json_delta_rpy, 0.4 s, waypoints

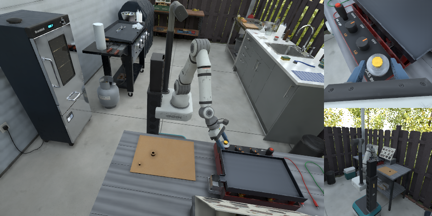R 317 -479 953, 61 -37 -71, -52 -85 0, 60. Base. Camera -45 -1158 1726, -3 78 -63, 99 9 7

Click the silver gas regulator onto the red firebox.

{"arm": {"position": {"x": -10.1, "y": 5.3, "z": 28.6}}}
